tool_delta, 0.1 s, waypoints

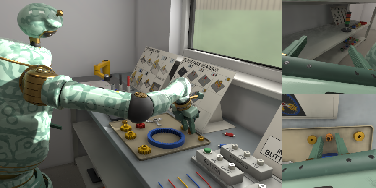R 214 489 1046, 29 94 20, 58 0 -81, 32. L -479 669 1342, 95 7 -32, -32 25 -91, 110. Base. Camera 1276, 0 30 95, 100 -1 0

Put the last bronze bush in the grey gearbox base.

R500500499500501499468 L500500500500500500500 B500500500
